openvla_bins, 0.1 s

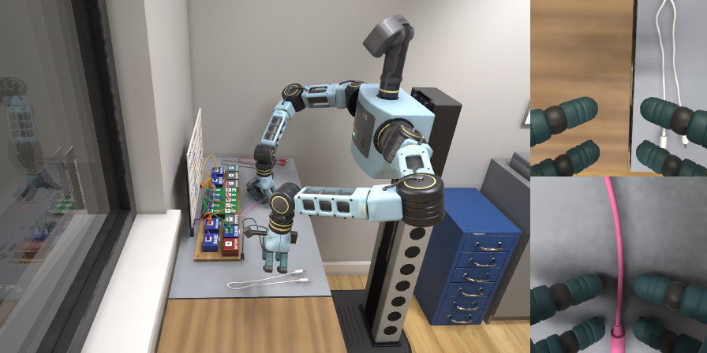R -10 106 1593, -4 87 48, -74 -35 58, 20, tips 19 -18 109, 19 18 109, -19 18 109, -19 -18 109. L 16 247 1046, -16 87 47, -6 -48 87, 27, tips 19 22 109, 19 -21 109, -19 -22 109, -19 21 109. Base. Camera 854, 4 -88 -48

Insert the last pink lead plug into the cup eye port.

128 128 128 128 128 128 45 128 128 128 128 128 128 128 128 128 128 128 128 128 128 128 128 128 128 61 128 128 128 128 128 128 128 128 128 128 128 128 128 128 128
